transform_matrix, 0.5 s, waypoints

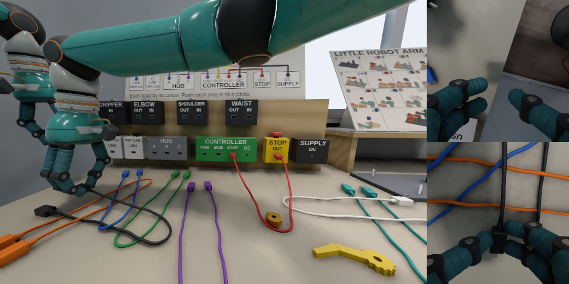R 500 202 38, 3 10 -99, -94 35 0, 9, tips 0 -13 144, 12 14 146, -12 12 146. L 597 316 122, 12 -2 -99, 3 100 -1, 21, tips 0 19 146, 12 -18 146, -12 -18 146. Base. Head -9 9. Camera 188 -15 170, 97 -16 -16, -16 -99 0
right matrix: -0.351 -0.936 0.035 0.500 -0.931 0.352 0.100 0.202 -0.106 0.003 -0.994 0.038; gripper: 0.009; thumb: 0.000 -0.013 0.144; index: 0.012 0.014 0.146; middle: -0.012 0.012 0.146
left matrix: -0.992 0.032 0.123 0.597 0.030 0.999 -0.018 0.316 -0.124 -0.015 -0.992 0.122; gripper: 0.021; thumb: 0.000 0.019 0.146; index: 0.012 -0.018 0.146; middle: -0.012 -0.018 0.146
base: 0.000 0.000 0.000
head: -0.164 0.161

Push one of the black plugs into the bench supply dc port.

right matrix: -0.643 -0.762 0.079 0.515 -0.758 0.647 0.081 0.141 -0.113 -0.007 -0.994 0.083; gripper: 0.000; thumb: 0.000 0.005 0.136; index: 0.012 0.000 0.140; middle: -0.012 -0.002 0.140
left matrix: -0.992 0.032 0.123 0.597 0.030 0.999 -0.018 0.316 -0.124 -0.014 -0.992 0.122; gripper: 0.020; middle: -0.012 -0.018 0.147
